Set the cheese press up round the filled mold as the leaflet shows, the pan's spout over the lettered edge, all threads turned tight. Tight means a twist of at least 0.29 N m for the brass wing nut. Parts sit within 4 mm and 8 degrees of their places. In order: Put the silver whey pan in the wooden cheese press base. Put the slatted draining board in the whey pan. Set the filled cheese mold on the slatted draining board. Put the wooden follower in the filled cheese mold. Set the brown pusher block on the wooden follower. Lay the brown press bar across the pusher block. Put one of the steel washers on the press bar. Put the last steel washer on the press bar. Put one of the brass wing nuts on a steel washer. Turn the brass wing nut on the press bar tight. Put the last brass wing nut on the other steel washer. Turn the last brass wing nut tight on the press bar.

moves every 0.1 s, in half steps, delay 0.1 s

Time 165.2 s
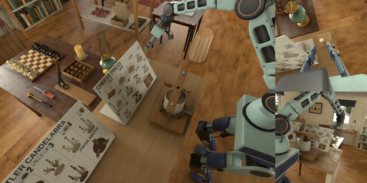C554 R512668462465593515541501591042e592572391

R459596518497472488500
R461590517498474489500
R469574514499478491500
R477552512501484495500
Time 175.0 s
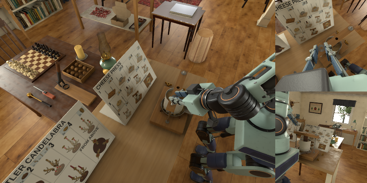C554 R538634341470575559576482563025e624534336

Re475508548
Re470512558
Re465516559
R499516503e470512532
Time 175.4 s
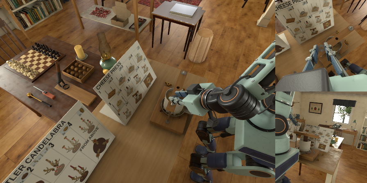C554 R537634341469575558576482563025e618537348

R498534501e474504500
R497542499e473504491
R497540499
R498528501
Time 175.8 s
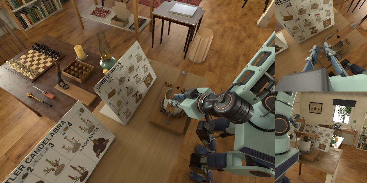C554 R537642341470575559576481563025e611538348

hold
hold
R499500498
R497504499
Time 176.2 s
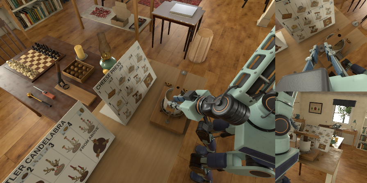C554 R537644341469575559576482563025e610538348

R499506498
R500508500
R500510500
R500510500
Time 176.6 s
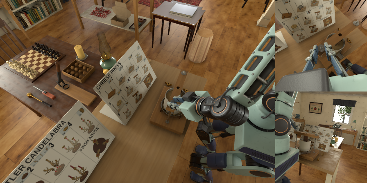C554 R537645341470575559576482563025e608539349

hold
hold
hold
R500500500500500500517
hold
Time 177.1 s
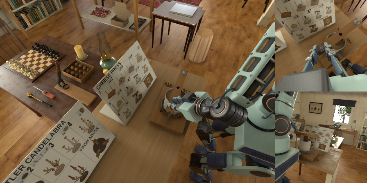C554 R537646341469575559576482563025e608539349

hold
hold
hold
hold
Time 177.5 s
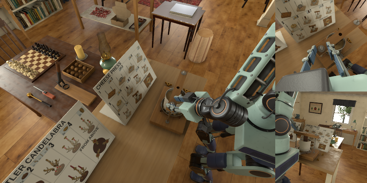C554 R537646341469575559576482563042e608539349

hold
hold
R497478499
R492454498499498498500
R475438501496490498500
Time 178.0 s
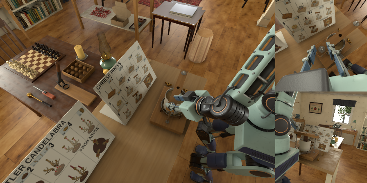C554 R536641341469575558575482563042e612538347

R454434509493478497504e536500536
R435444532493472497500e515516575
R427456557492468495506e505530596
R434470576494468494500e510538601
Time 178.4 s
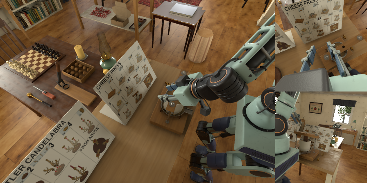C554 R523629348462580547560483578049e618541362

R450478591495472496503e521542600
R471482602495474496500e536548597
R489486608495474496503e550552594
R506488609496474498500e560556587
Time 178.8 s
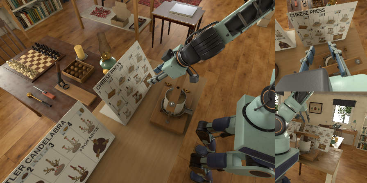C554 R516625369457584534542486590055e625551383

R517488609498474497503e564560578
R530488606497474495500e565562568
R535488603496474493503e562564558
R541490602498474492500e554564549
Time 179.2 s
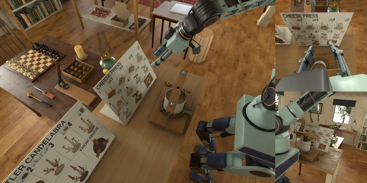C554 R523622393455587521522488597061e640566399

R544490595499472491504e547562542
R549494592498468489500e538560535
R549502585498466489503e528556530
R546514568498464489500e518550526
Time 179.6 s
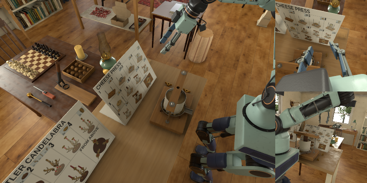C554 R533621413457590508497490599067e649580407

R541526552500464488500e509544523
R538542535502464487500
R535558519502464487503e506532513
R534572498502464487500e513512502
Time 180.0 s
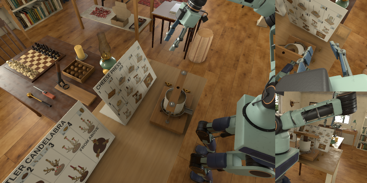C554 R542629421464593496469492595070e651589412

R535584484502466487500e514498496
R529592478503466489500e511494495
R517598482503468489500e498506504
R510608489503466489500e484510508
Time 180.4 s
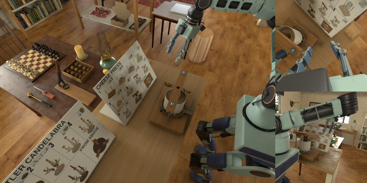C554 R548649417475596489445495583071e652589411

R502610496504466491500e471514511
R501610497505466490500e464510510
R500606500506468491500e460514511
R500604500506468491500e456508508
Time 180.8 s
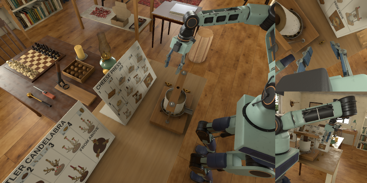C554 R549674416486598486425498566071e645593414

R501592502506472491500e459512509
R501572502506476494500e465506505
R500554500505482497500e472498501
R500526500e485492498
